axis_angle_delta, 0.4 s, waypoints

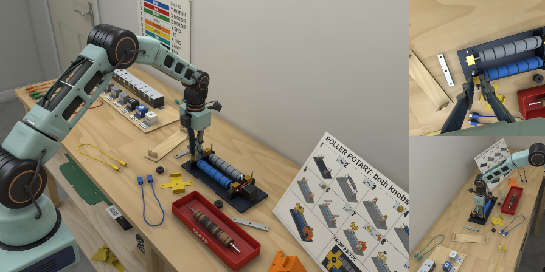R 619 124 72, 1 0 -100, 2 -100 0, 17. Base. Camera -72 -739 888, 54 63 -56, 77 -64 2

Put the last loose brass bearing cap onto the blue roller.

position: -0.1 0.2 0.0; rotation: 0.04 -1.00 0.08 0.1; gripper: 0.0
base: 0.0 0.0 0.0
